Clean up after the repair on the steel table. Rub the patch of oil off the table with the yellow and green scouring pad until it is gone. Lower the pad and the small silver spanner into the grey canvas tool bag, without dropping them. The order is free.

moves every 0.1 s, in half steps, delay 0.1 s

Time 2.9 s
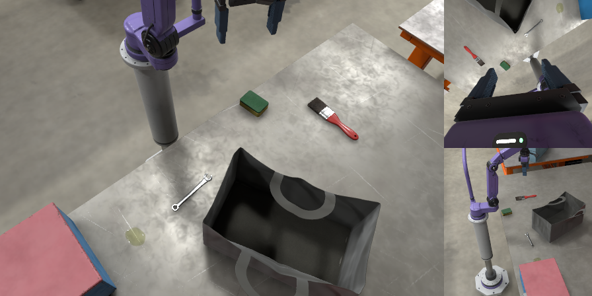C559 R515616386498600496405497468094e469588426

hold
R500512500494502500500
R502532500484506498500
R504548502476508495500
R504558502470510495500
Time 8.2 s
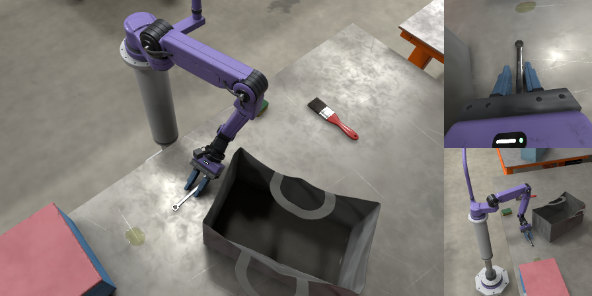C559 R482758361452559435419500559029e521658389

hold
R500500500500500500470
hold
hold
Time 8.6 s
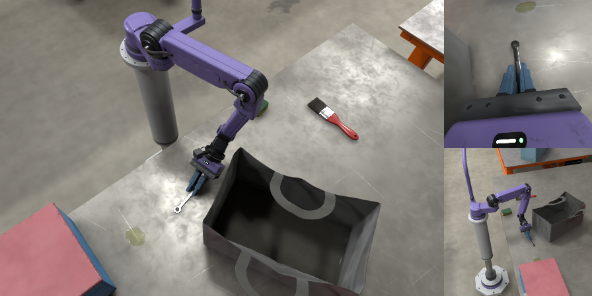C559 R482758361452559435419500559013e521658389

hold
R500490500
R500460500
R498432498502498502500
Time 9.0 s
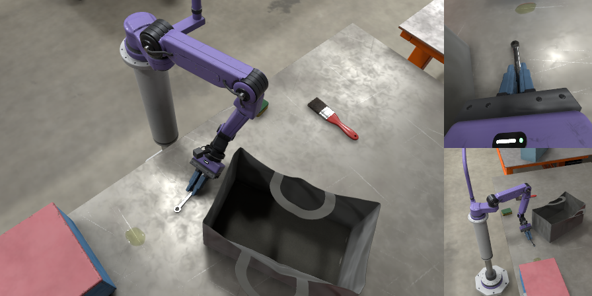C559 R482756361452560435419500559012e521658389

R490416492504496506500
R480408483508492508500
R477402477510488508500
R477400471512484508500
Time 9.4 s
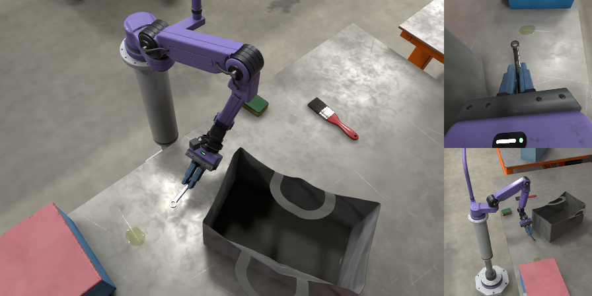C559 R479737359453561436417494555012e516639389

R481400467512478508500
R487400464510474504500
R495402462510472500500
R501406462512468498500
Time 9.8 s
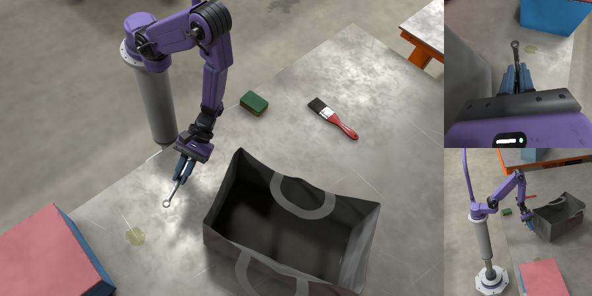C559 R476715352463566434409487539012e497613391

R507412464512466496500
R513420468510466496500
R517430474508464496500
R521442479508464494500
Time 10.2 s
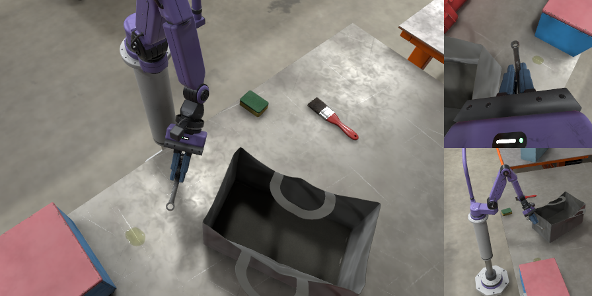C559 R478696344482572433402487513012e474594403

R522450483508464494500
R524456487508464494500
R526464491506464494500
R526470493504462494500
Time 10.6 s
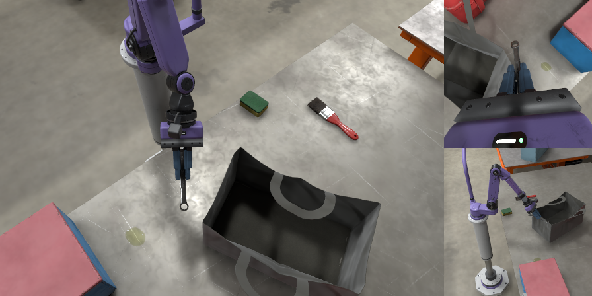C559 R483685341504577436401492485012e461589414

R528476499502462496500
R528482501502464496500
R528490505502464496500e476500495
R528494507500464494500
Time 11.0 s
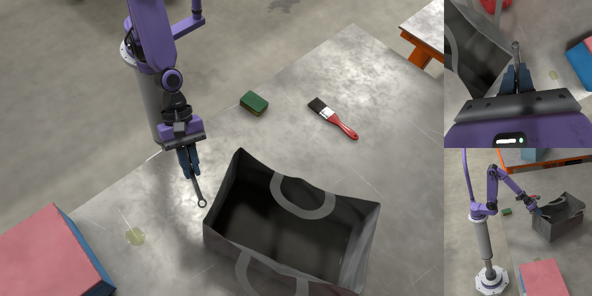C559 R489681340524578442410496458012e457588418

R528498509498468494500
R526502511498470494500
R526508511496466492500
R528510511494464492500
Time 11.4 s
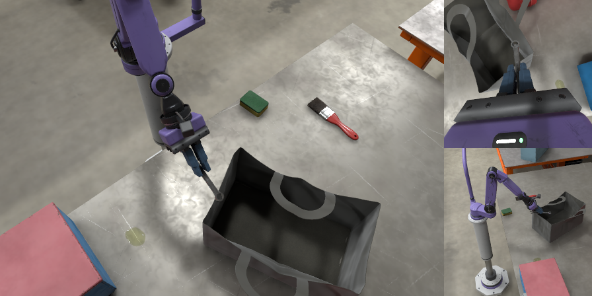C559 R495681343541576450423500436012e450589414

R528514513492464492500
R526518515492464492500
R526520517492466490500
R524522517494466488500
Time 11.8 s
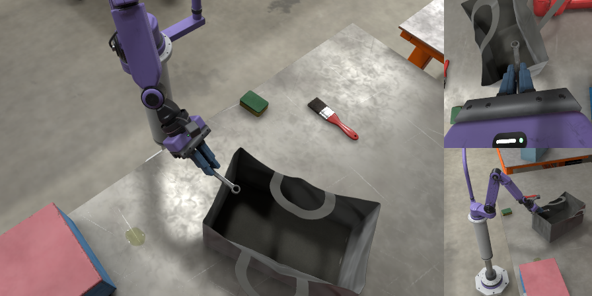C559 R501684345559570459443500418012e451590408

R520520513494472490500
R514516508496480494500
R508508506498488496500
hold
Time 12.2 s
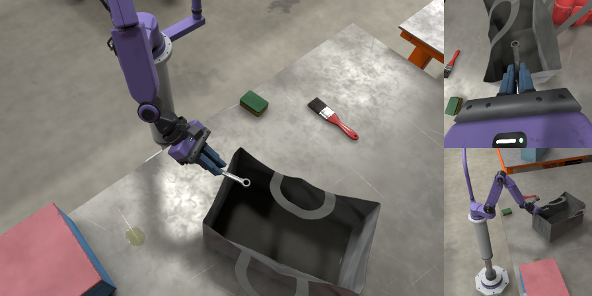C559 R505688348570564469459500409012e453594399

hold
R524510483502502506500
R551518465506506514500
R569524456508508518500
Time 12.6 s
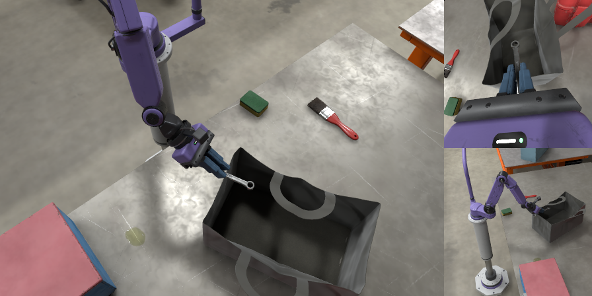C559 R509690345568566470460500408012e454595397

R575532448508508518500
R573544446508510516500
R563556446508512514500
R549570449506512512500
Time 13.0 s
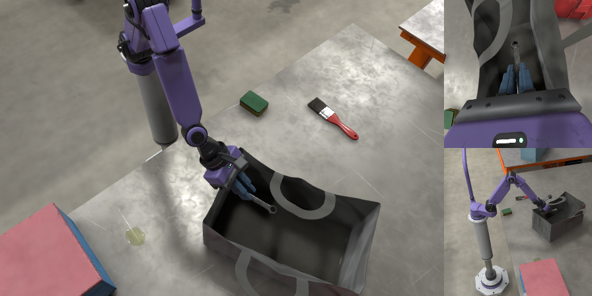C559 R525698334557577471454500411012e468601389

R539580457504512508500
R533586467502510506500
R533588475502506504500
R538584487502500504500
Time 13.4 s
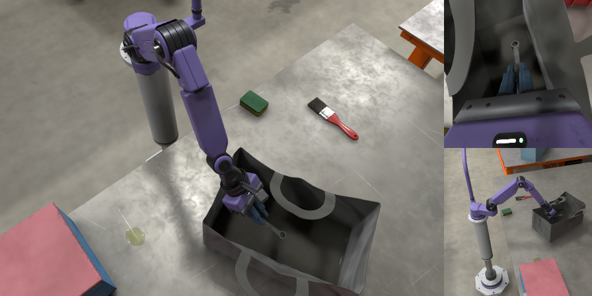C559 R533717325550581469447500415012e481615379

R542578497500494504500
R548572507500490502500
R552568515502486500500
R554566517500484502500
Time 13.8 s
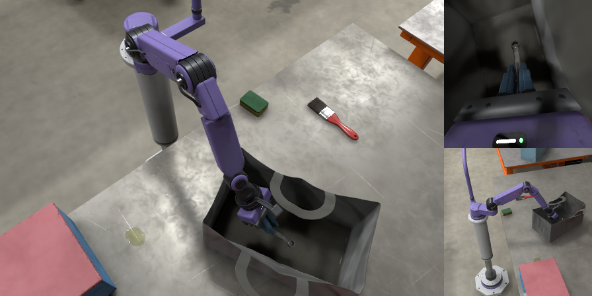C559 R543734325550582473452500412012e491630373

R552564517500484502500
R542558517500486500500
R528552513500490500500
R516546508500494500500
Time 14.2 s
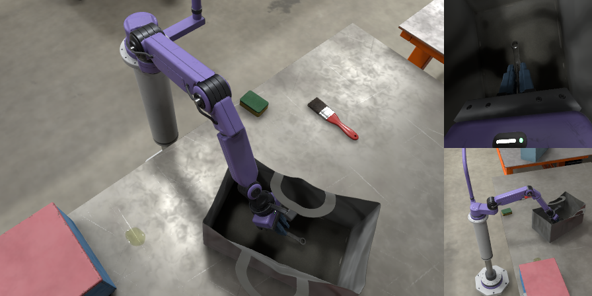C559 R553748329552583479462500407012e499644372

R504540502
R498536502
R496532504500500500517
R496520502
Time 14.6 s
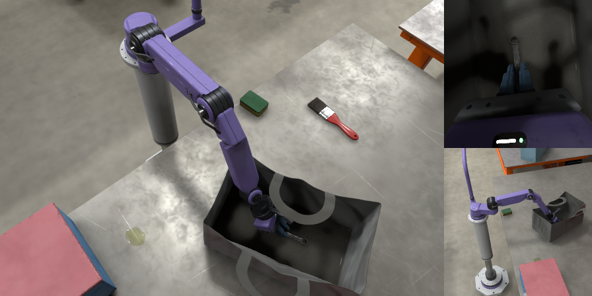C559 R554757330552583480464500407013e500653371

hold
hold
R500500500
hold
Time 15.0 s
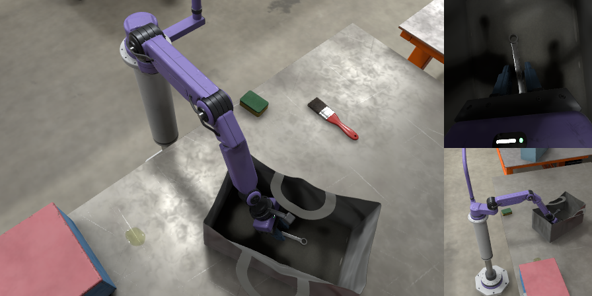C559 R554758330552583480464500407030e500655371

hold
hold
hold
hold
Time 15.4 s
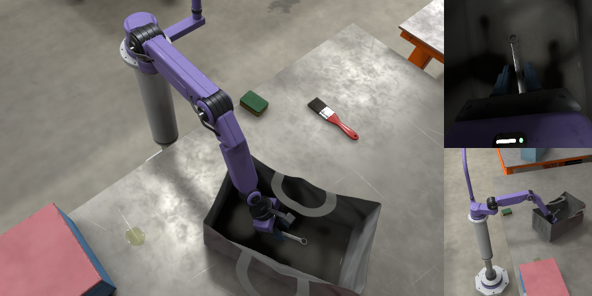C559 R554758330552583479464500407029e500655371

R498468500
R492434496500502500500
R472418487500510500500
R450414481500516500500
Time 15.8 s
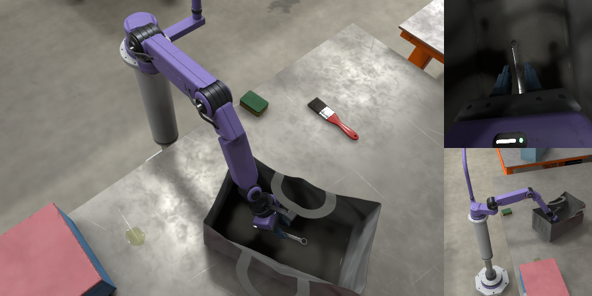C559 R553749329552583478462500407030e500648372

R439412476500518498500
R437412478500520498500
R438410486500516498500
R446408497498510498500
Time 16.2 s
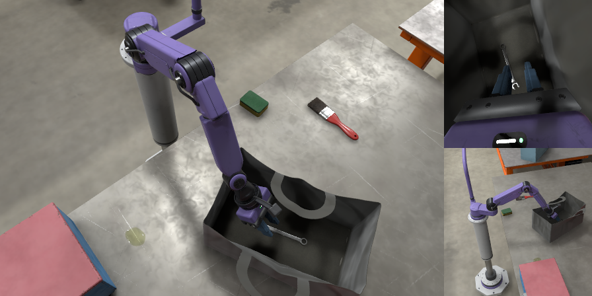C559 R540729325549582471449500414030e490629373

R456404511498502496500
R461402525498496496500
R463404535498492494500
R465410545496488492500
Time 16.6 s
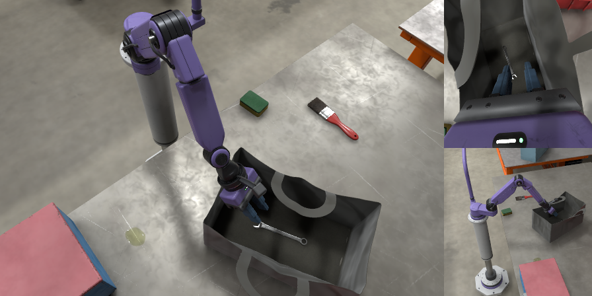C559 R530707328552580469449500414030e479611381

R455428555496490490500
R448448567498496488500
R464460585506508494500
R489468600514516500500
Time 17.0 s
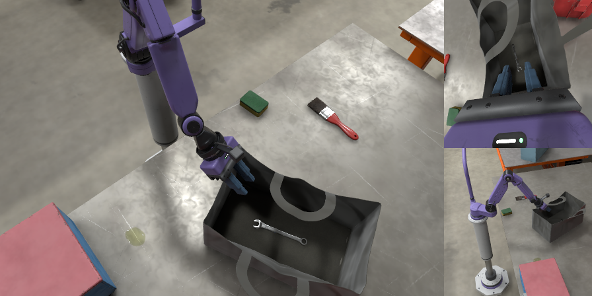C559 R520692342559575470452502412030e466598394

R507482606516520506500
R515494606516520510500
R523508607512518512500
R525520601508516514500
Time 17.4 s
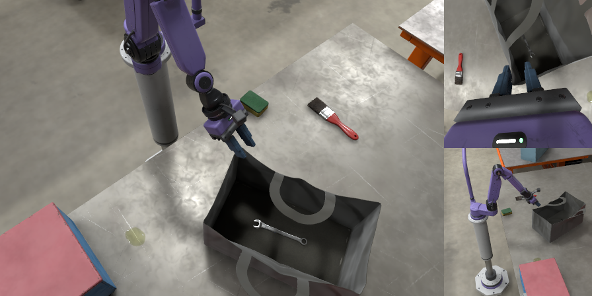C559 R522688365550581470439508421030e464590412

R518522572504510512500e512500518
R511516544500506506500e500504498
R507514532500504504500
R509514530500502504500
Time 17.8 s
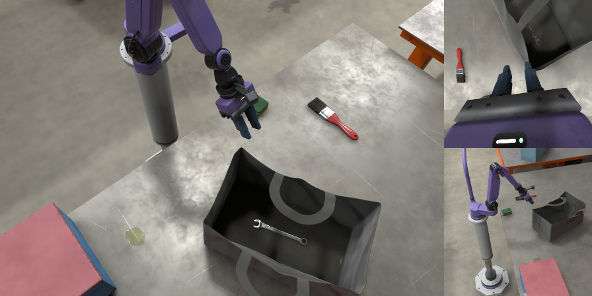C559 R525692379541585468433505426030e466590418

R507512530500502504500
R507512530500502504500
R513520544496504506500
R518532571492506510500
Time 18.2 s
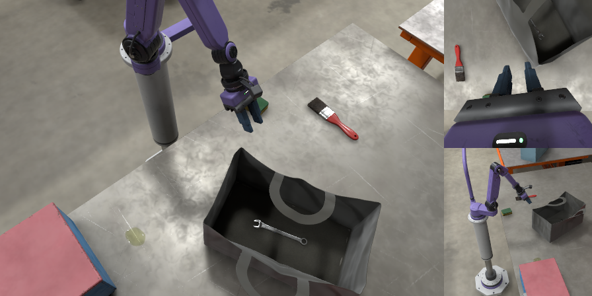C559 R527695386538586466431502427030e469590419

R520542589490506512500
R518546594486506510500e571528550
R512546594482504504540
R505546598478502499540
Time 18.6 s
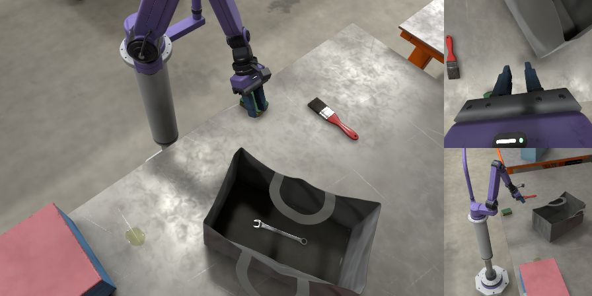C559 R531704405530585456428490431030e482594426

R501542598478500495540
R495540596478498489540
R492542594478494483540
R486544594481492479532
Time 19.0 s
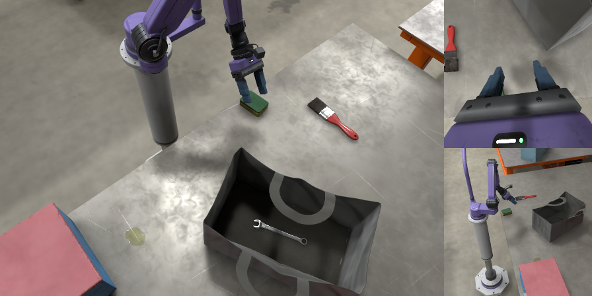C559 R531713426535574442428482433070e497604448

R484550592487490478500
R484558588493490476500
R486568582501490478500e489586616
R492576574508488484500e491584600
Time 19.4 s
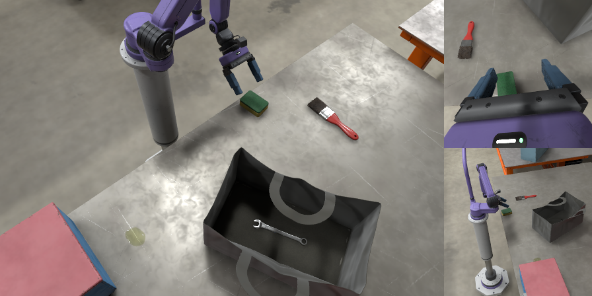C559 R528725446551560439430488429094e499621477

R496572562512490488500e492572576
R499560546514492494500e493556548
R499538528510494498500
R500516510
